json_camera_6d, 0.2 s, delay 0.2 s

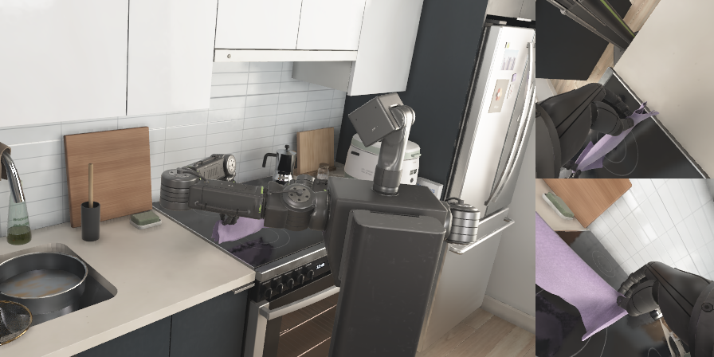R 8 97 1883, -25 71 65, -63 -63 45, 0, tips 13 36 102, 18 48 104, 3 48 105, -10 45 102, -23 46 92. L -144 136 1725, -30 60 75, -61 -72 33, 0, tips 13 -34 104, 18 -47 105, 3 -46 104, -11 -41 102, -24 -44 92. Camera 1739, 11 -94 -33
{"right": {"position": [0.008, 0.097, 1.883], "rotation": [-0.738, 0.297, -0.606, -0.627, -0.633, 0.453], "gripper": 0.000, "thumb": [0.013, 0.036, 0.102], "index": [0.018, 0.048, 0.104], "middle": [0.003, 0.048, 0.105], "ring": [-0.010, 0.045, 0.102], "little": [-0.023, 0.046, 0.092]}, "left": {"position": [-0.144, 0.136, 1.725], "rotation": [-0.736, 0.355, -0.576, -0.609, -0.720, 0.334], "gripper": 0.000, "thumb": [0.013, -0.034, 0.104], "index": [0.018, -0.047, 0.105], "middle": [0.003, -0.046, 0.104], "ring": [-0.011, -0.041, 0.102], "little": [-0.024, -0.044, 0.092]}}

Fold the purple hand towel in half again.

{"right": {"position": [0.010, 0.128, 1.877], "rotation": [-0.738, 0.297, -0.605, -0.627, -0.633, 0.454], "gripper": 0.000, "thumb": [0.013, 0.039, 0.101], "index": [0.018, 0.045, 0.103], "middle": [0.003, 0.048, 0.104], "ring": [-0.010, 0.046, 0.102], "little": [-0.023, 0.046, 0.092]}, "left": {"position": [-0.142, 0.167, 1.720], "rotation": [-0.736, 0.348, -0.580, -0.607, -0.719, 0.339], "gripper": 0.000, "thumb": [0.014, -0.042, 0.101], "index": [0.017, -0.041, 0.103], "middle": [0.003, -0.046, 0.105], "ring": [-0.011, -0.041, 0.102], "little": [-0.024, -0.044, 0.092]}}
